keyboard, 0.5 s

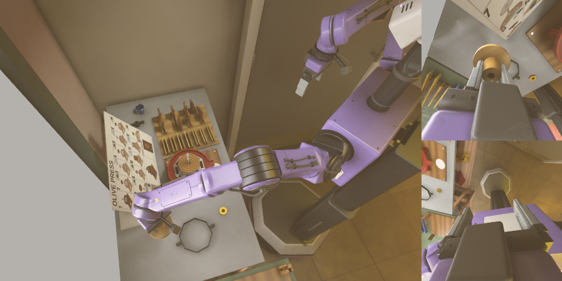R 350 653 627, 0 100 0, 70 0 71, 94. L -164 931 221, 0 100 0, 70 1 71, 38. Base. Camera 1085, 2 86 52, 100 -2 0

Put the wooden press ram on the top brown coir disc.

L> d21 r62 w105 x10
